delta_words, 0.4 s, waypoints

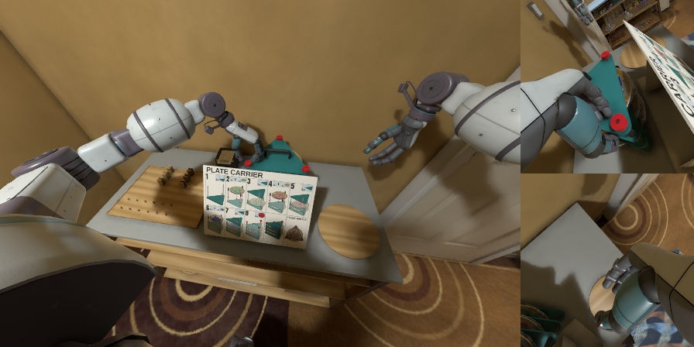R 422 418 508, -71 70 -8, 70 71 4, 44, tips 22 26 153, 30 90 154, 6 90 154. L -52 484 567, 0 100 0, -100 0 -4, 36, tips 21 -30 153, 30 -86 155, 5 -87 155. Base. Head 22 46. Camera 708, 0 72 70, 100 0 0

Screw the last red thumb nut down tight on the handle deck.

R right 0 close 1t500500500i500500500m500501500 L right 2 down 2 near 22 ccw 2 close 1t500501500i500500500m500500500 B500500500
